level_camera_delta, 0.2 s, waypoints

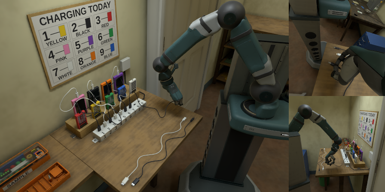R 167 685 897, 9 90 42, 50 32 -80, 0, tips 18 36 106, 19 55 108, 7 44 63. Base. Camera 749, 0 59 81, 100 0 0

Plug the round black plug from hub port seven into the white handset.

R472482515513514523501t500503499i501497498m500500500 B500500500
